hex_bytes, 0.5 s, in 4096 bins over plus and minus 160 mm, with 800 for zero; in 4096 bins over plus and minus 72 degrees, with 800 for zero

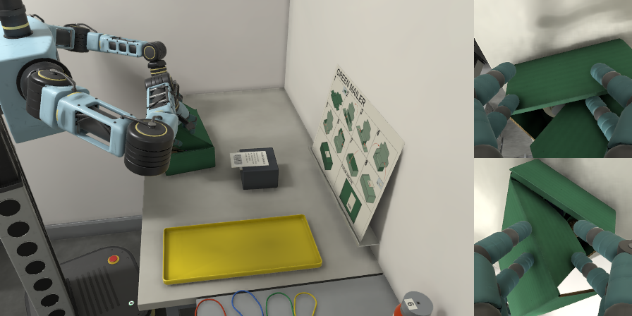R -177 686 1080, 13 91 40, -68 38 -63, 39, tips 18 -28 131, 19 27 131, -19 28 132, -19 -28 131. L -263 758 1342, 15 94 -30, 99 -13 8, 70, tips 18 43 131, 19 -43 131, -19 -44 131, -19 43 131. Base. Camera 1615, -1 59 81, 100 1 0

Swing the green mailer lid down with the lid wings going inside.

7F08868608318137E8A708008008008008008008008008008008008008008008008008008005F4800800800800800800800800800800800800800800800
